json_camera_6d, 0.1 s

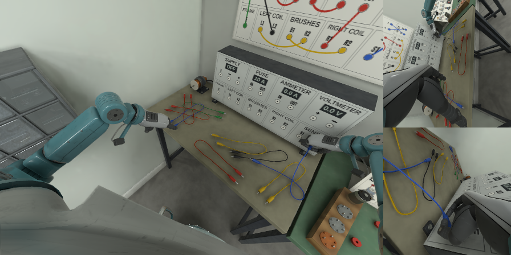R 518 88 639, 24 35 91, -78 -48 39, 2, tips 20 34 107, 18 57 107, 6 45 63. L -121 7 582, -5 29 96, -99 10 -8, 71, tips 15 12 123, 15 -104 124, 6 -44 74. Base. Head 21 51. Camera 617, 0 -64 -77
{"right": {"position": [0.518, 0.088, 0.639], "rotation": [-0.574, 0.804, -0.155, -0.783, -0.483, 0.392], "gripper": 0.002, "thumb": [0.020, 0.034, 0.107], "index": [0.018, 0.057, 0.107], "middle": [0.006, 0.045, 0.063]}, "left": {"position": [-0.121, 0.007, 0.582], "rotation": [0.120, 0.953, -0.280, -0.992, 0.101, -0.082], "gripper": 0.071, "thumb": [0.015, 0.012, 0.123], "index": [0.015, -0.104, 0.124], "middle": [0.006, -0.044, 0.074]}, "base": [0.000, 0.000, 0.000], "head": [0.370, 0.882]}

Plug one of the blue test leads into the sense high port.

{"right": {"position": [0.520, 0.088, 0.639], "rotation": [-0.574, 0.804, -0.152, -0.782, -0.484, 0.394], "gripper": 0.000, "thumb": [0.019, 0.042, 0.103], "index": [0.020, 0.051, 0.104], "middle": [0.006, 0.045, 0.063]}, "left": {"position": [-0.120, 0.007, 0.583], "rotation": [0.120, 0.952, -0.280, -0.992, 0.101, -0.082], "gripper": 0.071, "thumb": [0.015, 0.012, 0.123], "index": [0.015, -0.106, 0.124], "middle": [0.006, -0.044, 0.074]}, "base": [0.000, 0.000, 0.000], "head": [0.370, 0.882]}
